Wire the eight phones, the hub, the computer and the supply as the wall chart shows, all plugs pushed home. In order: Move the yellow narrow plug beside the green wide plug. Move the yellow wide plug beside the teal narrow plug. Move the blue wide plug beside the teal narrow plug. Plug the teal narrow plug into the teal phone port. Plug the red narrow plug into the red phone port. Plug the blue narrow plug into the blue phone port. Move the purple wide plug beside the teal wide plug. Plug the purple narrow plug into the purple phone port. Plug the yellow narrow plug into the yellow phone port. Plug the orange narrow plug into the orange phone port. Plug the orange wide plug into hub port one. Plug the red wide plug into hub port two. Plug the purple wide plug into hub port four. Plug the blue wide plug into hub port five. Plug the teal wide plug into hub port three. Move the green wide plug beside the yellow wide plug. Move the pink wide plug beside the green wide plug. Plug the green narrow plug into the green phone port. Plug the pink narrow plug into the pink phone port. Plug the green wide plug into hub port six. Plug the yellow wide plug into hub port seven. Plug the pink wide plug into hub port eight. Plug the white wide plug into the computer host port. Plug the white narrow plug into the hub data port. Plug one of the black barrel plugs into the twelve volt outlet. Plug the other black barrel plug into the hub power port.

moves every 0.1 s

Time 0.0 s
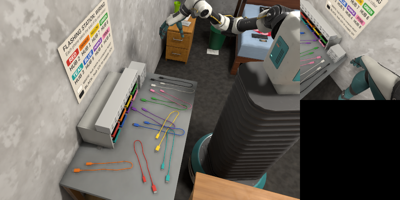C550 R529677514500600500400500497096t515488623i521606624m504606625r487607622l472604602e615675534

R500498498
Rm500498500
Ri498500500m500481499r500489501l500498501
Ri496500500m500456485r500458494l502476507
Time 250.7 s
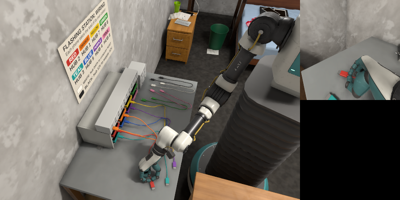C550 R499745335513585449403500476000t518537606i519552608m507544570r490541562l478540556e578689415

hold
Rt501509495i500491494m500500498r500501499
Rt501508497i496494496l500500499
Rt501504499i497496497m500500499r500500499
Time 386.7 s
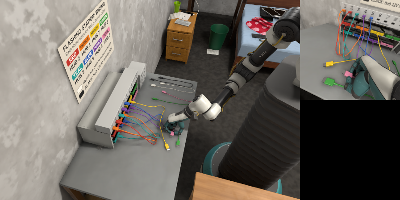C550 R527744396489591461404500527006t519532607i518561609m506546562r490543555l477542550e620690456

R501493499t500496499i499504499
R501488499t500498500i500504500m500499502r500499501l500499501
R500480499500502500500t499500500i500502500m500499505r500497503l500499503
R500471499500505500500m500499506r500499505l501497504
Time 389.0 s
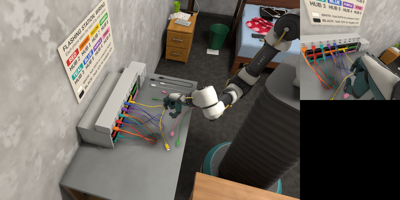C550 R519702398462591480453500588011t518529607i518565608m506543574r490540566l479539560e607690430

hold
hold
hold
B502499496
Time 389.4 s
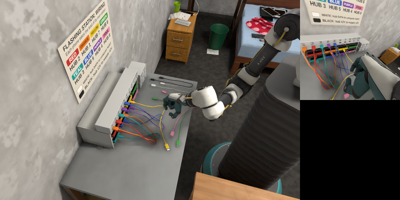C550 R518702398462591480453500588011t518529607i518565608m506543574r490540566l479539560e607690430

B506496483
B512491466
B518487451
B521484442
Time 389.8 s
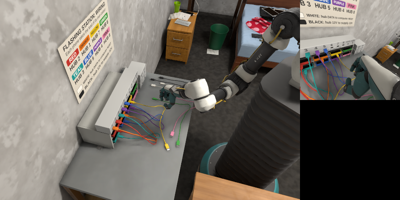C550 R512701414460591485464500593011t518528607i518565608m506543574r490540566l479539560e603690435

B522482437
B522483438
B520485445
B515488457
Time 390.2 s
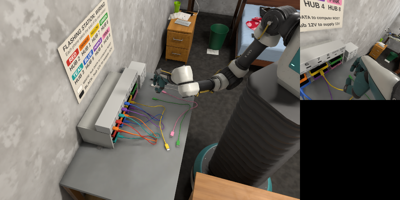C550 R504702439459591492480500598011t518529607i518565608m506543574r490540566l479539560e598690444

B509493474
B504498490
hold
hold
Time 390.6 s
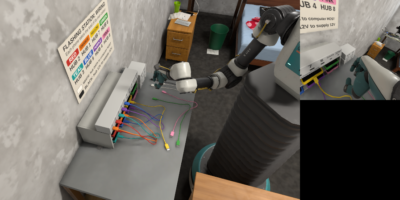C550 R504701444458591493483500599011t518529607i518565608m506543574r490540566l479539560e598690446

hold
hold
hold
hold
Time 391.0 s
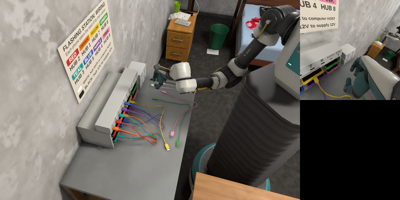C550 R503702444458591493483500599011t518529607i518565608m506543574r490540566l479539560e598690446

hold
hold
R504506501500503500500
R507517503500507500500
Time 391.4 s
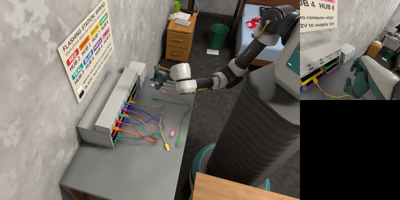C550 R504704444458591494486500599011t518529607i518565608m506543574r490540566l479539560e598690446

R512529505500513501500
R516538507500517501500
R517542508500518501500
R517543508500518501500
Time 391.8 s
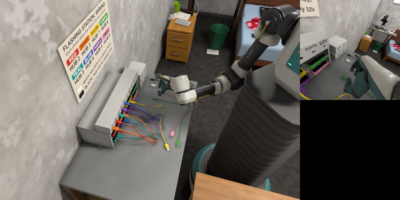C550 R510720448457590505510500599011t518529607i518565608m506543574r490540566l479539560e603692444

R516539507500517500500
R514533506500515500500
R510524504500511500500
R507515503500507500500
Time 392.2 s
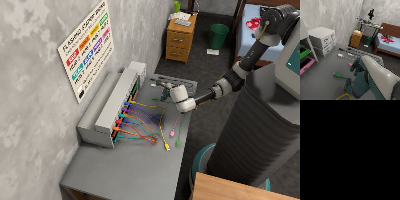C550 R515734451458590513529500596011t518529607i518565608m506543574r490540566l479539560e605692442

R504507501
R502501500500501500500
hold
R500498499
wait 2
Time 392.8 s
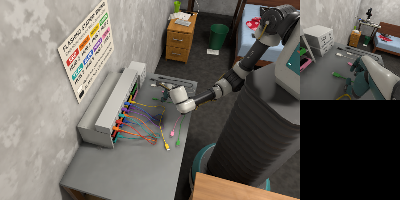C550 R516735451458590514531500595011t518529607i518565608m506543574r490540566l479539560e605692442

hold
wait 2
R494505501
R488511503
R485516504
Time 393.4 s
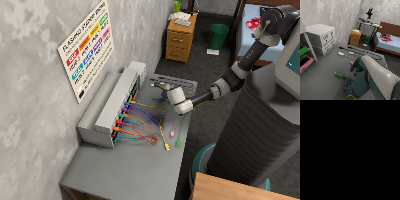C550 R513738452458590514531500595011t518529607i518565608m506543574r490540566l479539560e602692442

R486518503500499500500
R491515502
R496511501
hold
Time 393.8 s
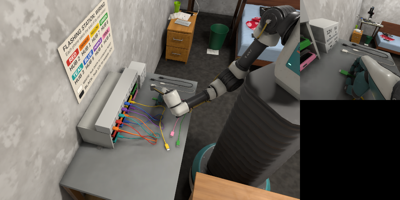C550 R509745453458590513530500595011t518529606i518565608m506543574r490540566l479539560e598691441

hold
R501500500
Rt499500500
Rt499505500i500495500
R501501499
R501502499i501495500
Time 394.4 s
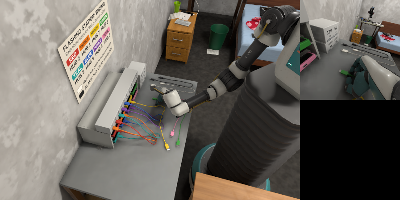C550 R509745453458590513530500595006t518532606i518562608m506543574r490540566l479539560e598691441

Ri501495500
Ri501495500
Rt499502500i500495500
Rt499503500i500495500
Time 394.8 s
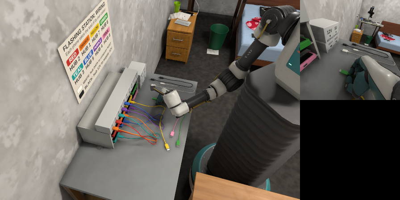C550 R509745453458590513530500595001t518534606i519556608m506543574r490540566l479539560e598691441

Rt499504500i500496500
Ri500496500
Rt499503500
Rt500502499i501497499
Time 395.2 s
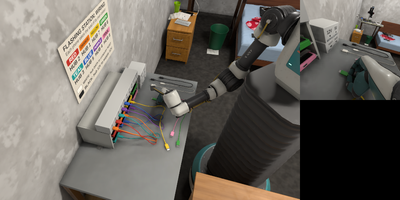C550 R509745453458590513530500595000t518537606i519553608m506543574r490540566l479539560e598691441

Rt500503498i501496498m500500499r500500499l500500499
Rt500504498m500500498r500501498l500500498
Ri501495497m500500497r500500497l500500498
Rt500505498m500500497r500500497l500500498
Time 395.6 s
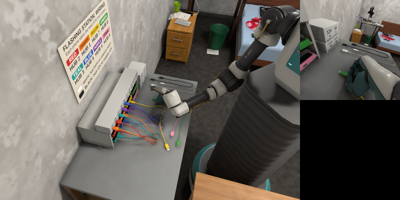C550 R509745453458590513530500595000t518537606i520552608m506543572r490540564l479539558e598691441

hold
Rt500507497i500493496m500500498r500501498l500501498
hold
hold
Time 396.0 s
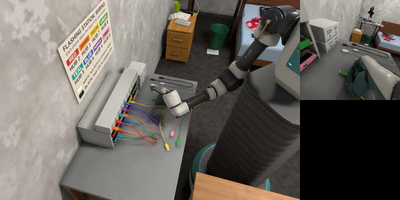C550 R509745453458590513530500595000t518537606i519552607m506543569r490541561l478540556e598691441

Rt501508496i502492495m500500499
hold
Rt501510495i502491494m500500499r500500499l501500499
hold
Rt501511495i502490494m500500499r500501499
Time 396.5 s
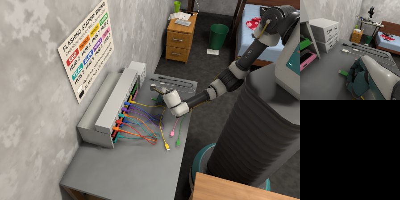C550 R509745453458590513530500595000t518537606i519552607m506544568r490541560l479540555e598691441

hold
R501497500t501512494i502488493m500501499r500501499l500500499
R501492500t501513493i502488492m500501499
R500482499t502514492i503487491m500500498r500500498
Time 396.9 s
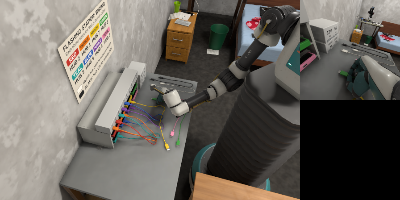C550 R509744453458590513530500595000t518537606i520552608m506544567r490542559l479540554e598691441

R499475498t501513493i502488492m500500497r499501498l500501498
R491472495500500498500t501510495i502490494r499501497
R482471493499500496500m500501498l500501498
R478473493499501496500
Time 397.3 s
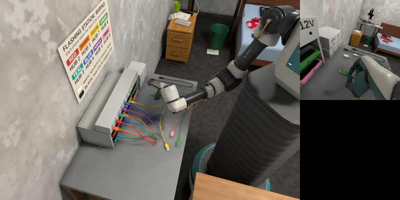C550 R505733451461591512530500595000t518537606i519552608m506545564r490543557l478541552e594689441

R479476494499501497500
R479478495499500497500
R480481496500500497500
R483486498
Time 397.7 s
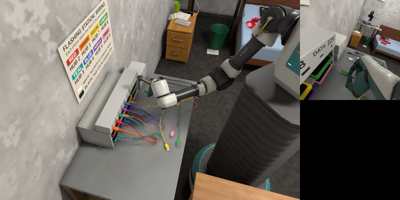C550 R496725450465593512531500595000t518537606i519552608m506545563r490543556l478542551e583685437

R488493500
R494497501
hold
hold
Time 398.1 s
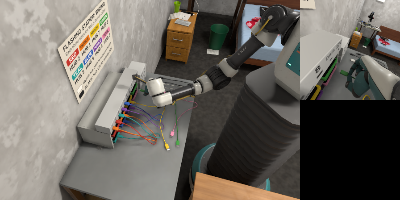C550 R492723450466593512531499595000t518537606i519552608m506545563r490543556l478542551e579683436

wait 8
R502497500
hold
hold
hold
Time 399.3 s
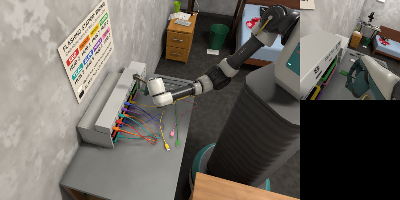C550 R493723450466593512531499595000t518537606i519552608m506545563r490543556l478542551e580683436

R499498500500499498500
R496498501500499496500
R494497502500499495500
R494497502500499495500
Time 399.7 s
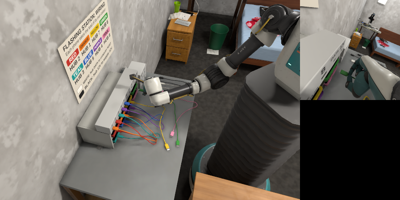C550 R491723451471595511529498596000t518537606i519552608m506545563r490543556l478542551e577681436

R494497501500499495500
R494497501500499495500
R494497501500499497500
R495498501
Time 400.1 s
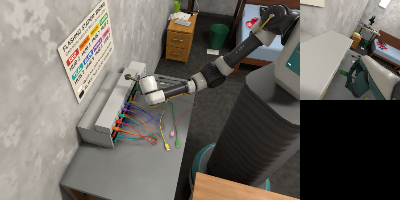C550 R488723451476596511528496596000t518537606i519552608m506545563r490543556l478542551e572677435

R496498501
R496498501
R496497501t501511494i502489493
R495497502t502513493i503487491
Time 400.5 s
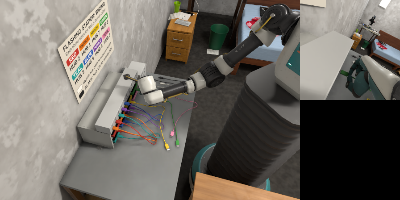C550 R487723452476597511528496596000t517538606i519552609m506545563r490543556l478542551e570676434

R493497502t502515491i503485489
R492497501t503517490i503484488
R493497501t504518488i504482486
Rt504520487i505480484
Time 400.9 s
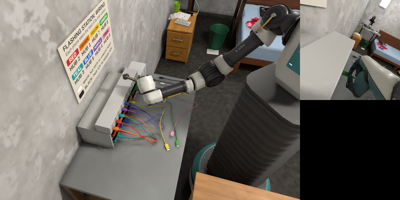C550 R485723452476597511528496596000t516538606i519552609m506545563r490543556l478542551e569675434

hold
hold
hold
hold
R495497501
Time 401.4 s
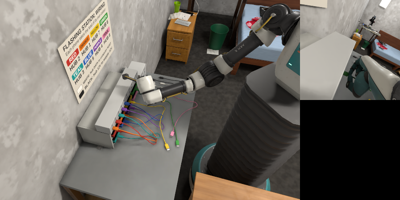C550 R485723452476597511528496596000t516538606i519552609m506545563r490543556l478542551e569675434

hold
R494496501
hold
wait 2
R493496502
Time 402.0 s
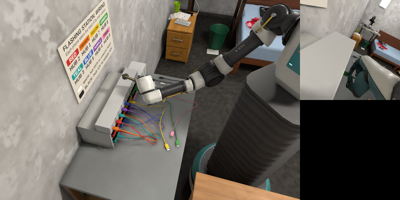C550 R485723452477597511528496596000t516538606i519552609m506545563r490543556l478542551e568675434

hold
hold
hold
hold
R495496501t504517489i504483486
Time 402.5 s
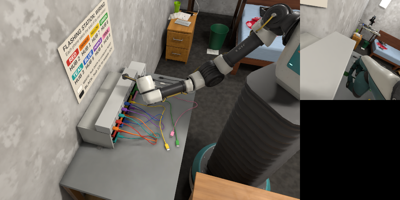C550 R485723452477597511528496596000t516538606i519552609m506545563r490543556l478542551e568674434

R497496500t503508495i502494493m500498503r500500503l501499503
R499497500t502496500i500507498m500499508r501497505l501497505
R501496500t501491500i498512499m500499509r500498505l500499504
R503496499t500489501i498513500l500499502
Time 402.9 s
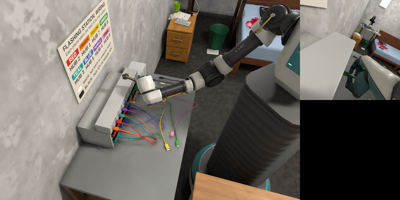C550 R485723452476596511528496596001t517535606i519559607m506543571r490540561l479539556e569675434

R505497498t500490502i498508501m500500504r500500502l500500502
R507495497t500496501i499502500r500500502
R509491497t500501500i500499500r500500502l501500502
R515485496r500500502
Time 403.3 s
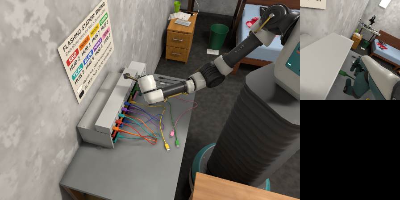C550 R487721451476596511528496596013t517527607i517566608m506543574r490540564l478539558e571677435

R522483496r500500502l500500502
R532493500501504502500r500500502
R540506506501507505500l500500501
R544517510501509506500
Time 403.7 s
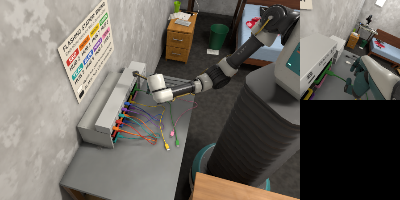C550 R497718451474596512531496595011t517529607i517565608m506543574r490540566l478539560e582684439

R545521513501510506500
R544523513501511507500
R543524513502511507500
R539521512502509506500
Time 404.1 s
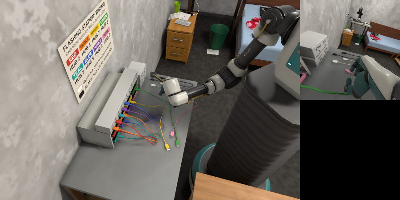C550 R517729457466592519547499588011t517529607i517565608m506543574r490540566l478539560e598691446

R534518510502508505500
R525513507501506503500
R516508505501504502500
R508503502
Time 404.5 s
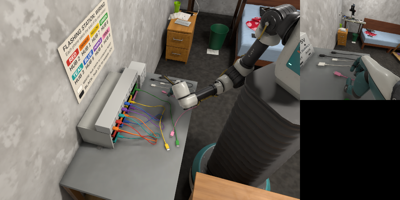C550 R528735461463590523554500584011t517529607i517565608m506543574r490540566l478539560e608693449

hold
hold
R500499499
hold
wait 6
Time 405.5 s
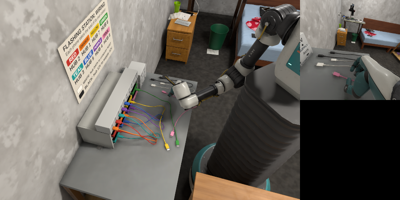C550 R529735461463590524555500584011t517529607i517565608m506543574r490540566l478539560e609693449

R494504503
R489511507
R487515509
R488516507
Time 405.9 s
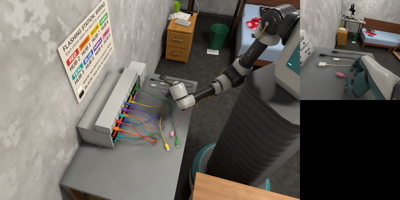C550 R525740464463590524555500584011t517529607i517565608m506543574r490540566l478539560e606692450

R491514504
R496511502500499499500
hold
R501500499500500500500
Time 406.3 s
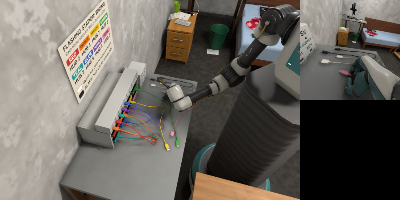C550 R522745465463590524554500584010t517529606i517565608m506543574r490540566l478539560e603691449

hold
R501500500
Rt500504500i501495500
R501501500
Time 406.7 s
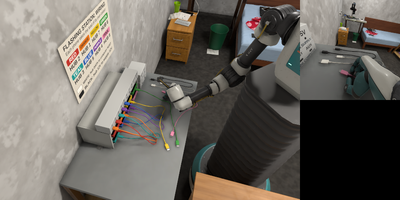C550 R522745465463590524554500584007t518531606i518563608m506543574r490540566l478539560e603691449

Rt500504500i501495500
R501501499i500495500
hold
Rt499502500i500496500
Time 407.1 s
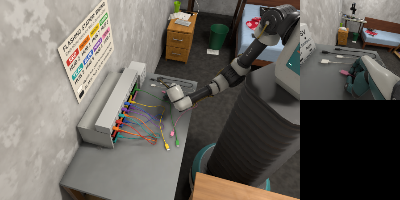C550 R522745465463590524554500584002t518533606i519557607m507543574r490540566l478539560e603691449

Rt499503501i500496501
Rt499503501i500496501
Rt499503500i500496500
Rt499503500
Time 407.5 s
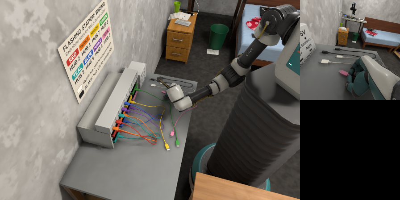C550 R522745465463590524554500584000t518537606i519553608m507543574r490540566l478539560e603691449

Rt499503500i500498500
Rt500502498i501497498m500500499
Rt500503498i501496498m500500498r500500498l501500499
Ri501495498m500500498l501500498
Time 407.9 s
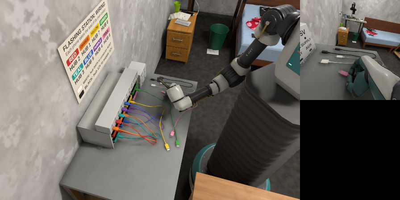C550 R522745465463590524554500584000t518537606i519552607m507543573r490540566l479539559e603691449

Rt500504499i501495498m500500497r500500497l500500498
Rt500505498i501494497l500500498
hold
Rt500507497i501493496m500500498r500501498l500501498
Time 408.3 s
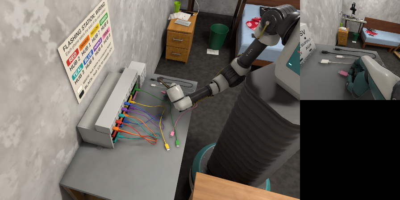C550 R523745465463590524554500584000t518537606i520552608m507543570r490540563l479539557e603691449

hold
Rt500508496i500492495
hold
Rt500509496i500490494m500500499r500500499l501500499
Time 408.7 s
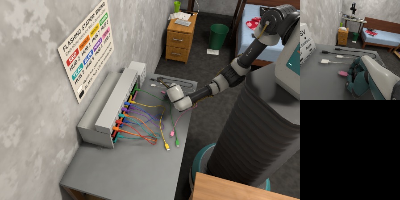C550 R522745465463590524554500584000t518537606i521552608m507543569r490541561l478540555e603691449

hold
Rt501510495i501489493m500500499
Rt501511494r500501499l500500499
R501501499t502512494i503488492m500501499
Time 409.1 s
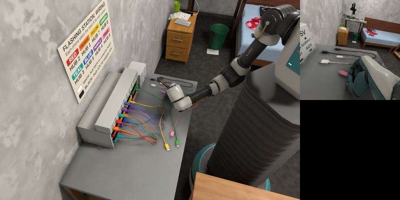C550 R522745465463590524554500584000t517537606i519552608m507544568r490541560l479540554e603691449

R501498499
R501494499t502513493i503487491m500500499r500500499
R501489499t502514492m500500499l500501499
R500485499t502513493i503488492m500500497r500501498l500501498
